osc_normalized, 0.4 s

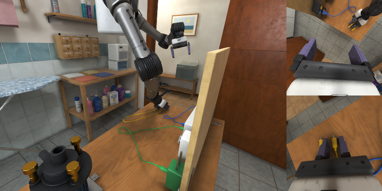R 345 -71 26, 60 47 -65, 62 -79 0, 28. L 422 -2 394, 19 -33 -92, -94 20 -27, 94. Base. Camera 232 -956 462, -6 93 -37, 100 7 3

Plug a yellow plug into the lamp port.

[0.007, 0.002, -0.008, 0.000, 0.000, 0.000, 0.99, 0.000, 0.000, 0.000, 0.000, 0.000, 0.000, -1.00, 0.000, 0.000, 0.000]
